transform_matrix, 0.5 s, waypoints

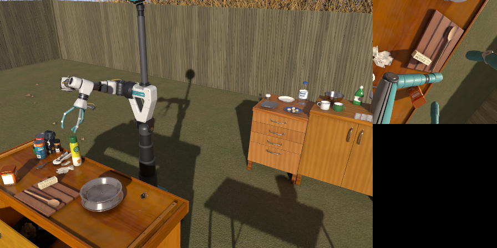R 590 -102 1268, 52 0 -85, 85 0 52, 78, tips 0 8 193, 56 33 200, -56 32 199. Base. Camera 1619 1344 2081, -78 -46 -42, -52 86 1
matrix: 0.006 0.852 0.523 0.590 1.000 -0.005 -0.004 -0.102 -0.001 0.523 -0.852 1.268; gripper: 0.078; thumb: 0.000 0.008 0.193; index: 0.056 0.033 0.200; middle: -0.056 0.032 0.199
base: 0.000 0.000 0.000

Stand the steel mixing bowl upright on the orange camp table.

matrix: 0.006 0.852 0.523 0.590 1.000 -0.005 -0.004 -0.105 -0.001 0.523 -0.852 1.268; gripper: 0.079; index: 0.055 0.033 0.200
base: -0.004 0.011 0.021
